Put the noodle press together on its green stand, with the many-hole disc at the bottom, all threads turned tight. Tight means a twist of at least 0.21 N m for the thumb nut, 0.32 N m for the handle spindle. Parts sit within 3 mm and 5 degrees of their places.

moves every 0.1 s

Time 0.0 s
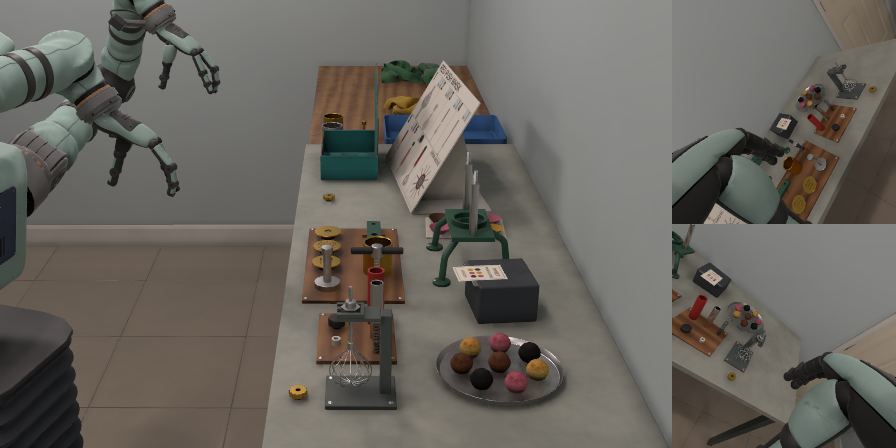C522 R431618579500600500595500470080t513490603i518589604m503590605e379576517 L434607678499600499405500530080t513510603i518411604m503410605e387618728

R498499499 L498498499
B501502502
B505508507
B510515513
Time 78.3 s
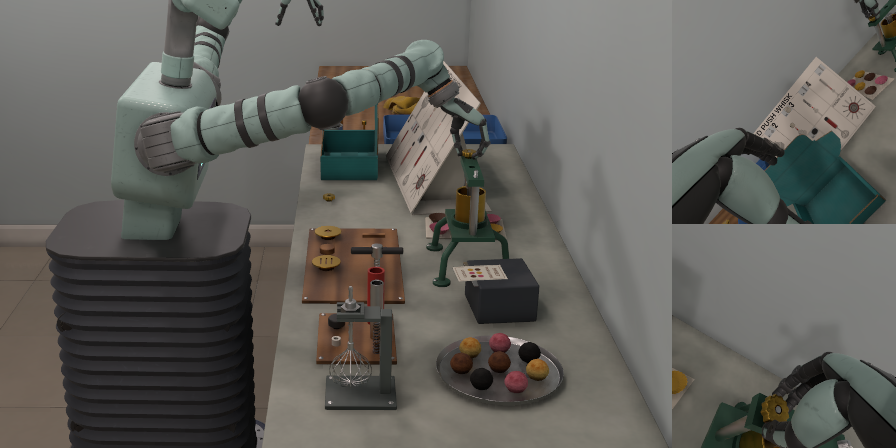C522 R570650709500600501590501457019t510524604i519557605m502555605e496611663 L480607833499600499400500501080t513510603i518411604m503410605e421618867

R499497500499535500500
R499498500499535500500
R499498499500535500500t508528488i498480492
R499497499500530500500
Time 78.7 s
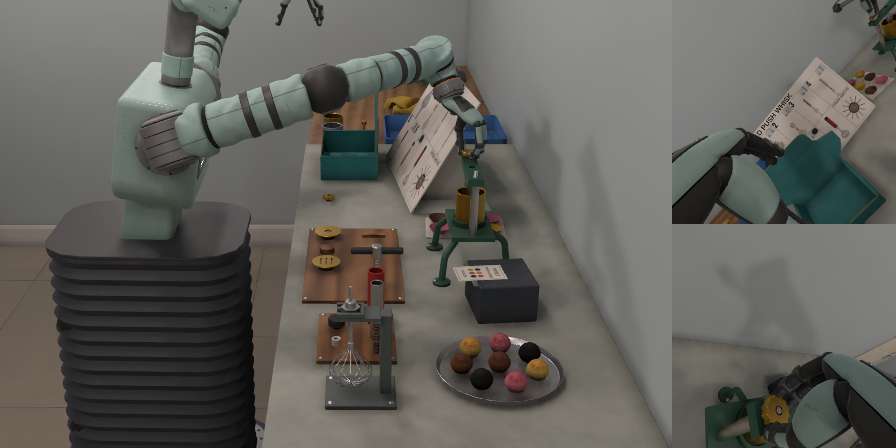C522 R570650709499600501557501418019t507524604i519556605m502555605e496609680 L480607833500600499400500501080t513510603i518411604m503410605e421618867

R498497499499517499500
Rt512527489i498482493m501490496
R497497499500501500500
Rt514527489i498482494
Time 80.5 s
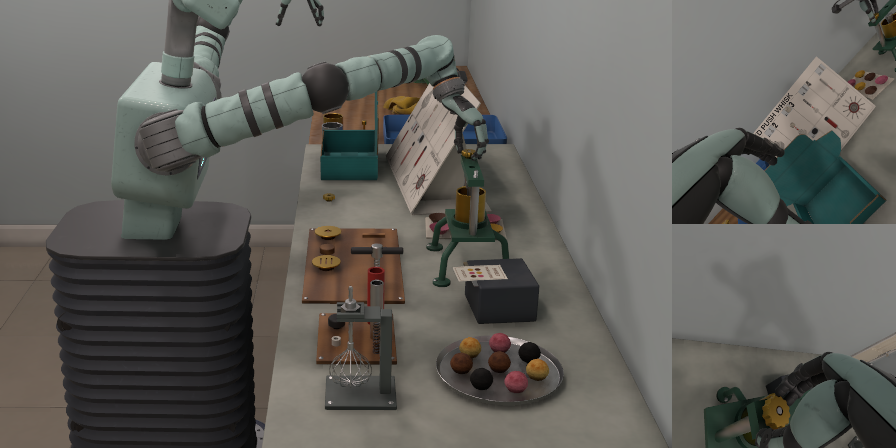C522 R570650710500600499565500424034t512516604i518563605m503563606e496609682 L480608833499600499400499501080t513510603i518411604m503410605e421618867

R497499497501463500500t501500500i500499500
R498499497501462500500
R498499499500462500500
R498498499500467500500
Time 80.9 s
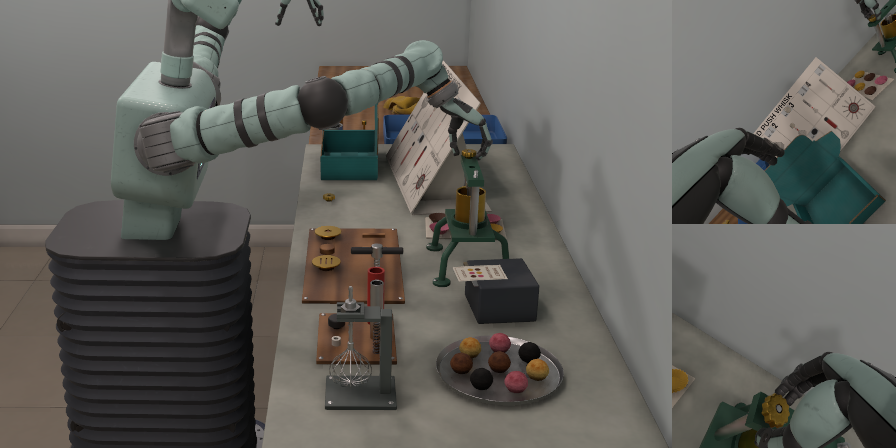C522 R569650709500600499596500471034t513516604i518562605m503563606e496611662 L480607833499600499400500501080t513510603i518411604m503410605e420618867

R499498499501482500500
R499498499501494500500
hold
hold
Rt500503500i500496500m500495499
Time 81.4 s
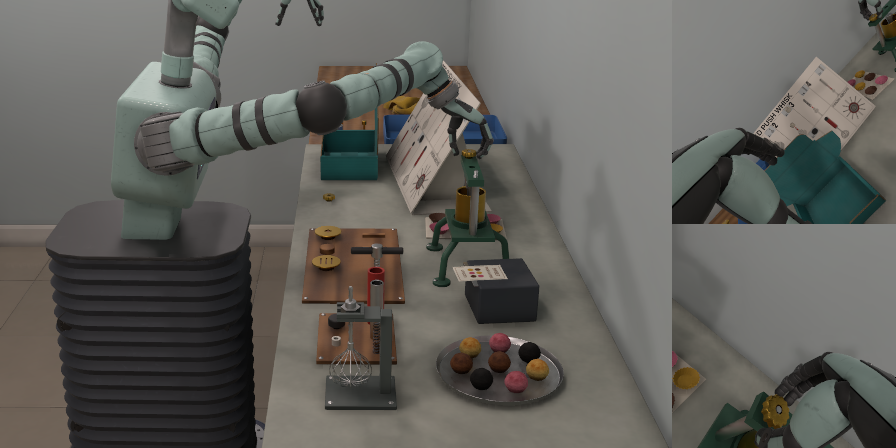C522 R569650709500600500598500482034t513516604i518562605m503563606e495612658 L480607833500600499400500501080t513510603i518411604m503410605e420618867

Rt500509500i500491500m500490499
Rt500502500i500499500m500499500
Rt501509498i500495498m500499499
Rt502518494i499488496m500496498
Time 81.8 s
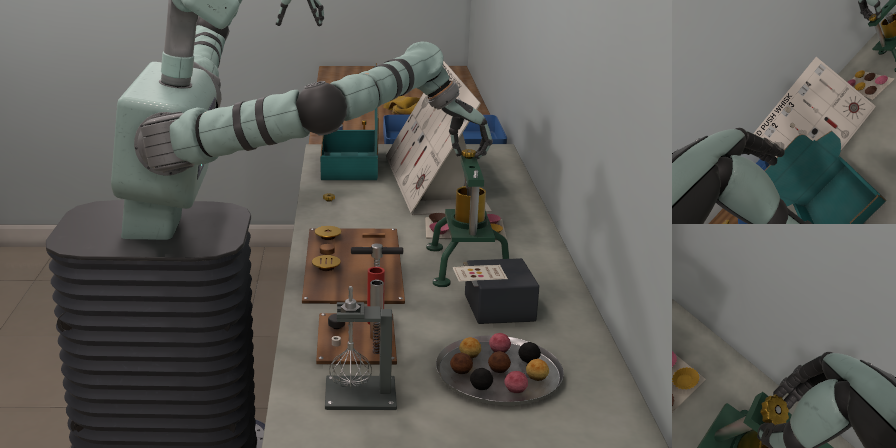C522 R570650709500600500598500482025t513521604i518559605m503559605e495612658 L480607833499600499400499501080t513510603i518411604m503410605e420618867

Rt503528489i499481494m500491497
R499498499500504500500t503525490i499481494
R499498499500516500500t503527489i500478493m501490497
R499497499500526500500t504527489
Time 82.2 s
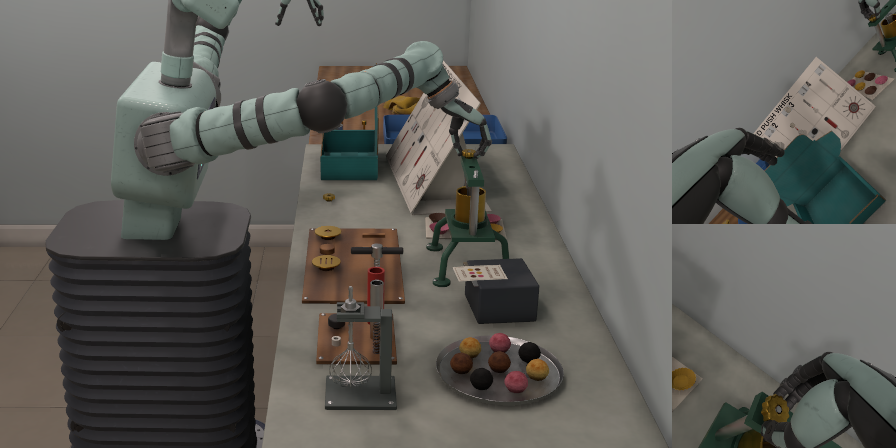C522 R569650709500600500596500471020t511524603i518558605m503557604e495611661 L480607833500600499400500501080t513510603i518411604m503410605e420618867

R499498500500530500500
R499498500500531500500t508528488i497481493m500491497
R498497499500530500500
R498497499500527500500t513528488
